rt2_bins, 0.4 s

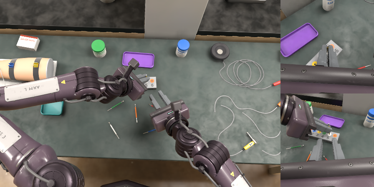R 436 270 97, 28 84 -47, 95 -31 0, 22. L 465 356 56, 71 -2 -70, -4 -100 -1, 3. Camera 194 93 945, 23 25 -94, 73 -68 0

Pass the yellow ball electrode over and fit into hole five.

0 128 128 128 128 128 128 205 128 128 128 128 128 128 169
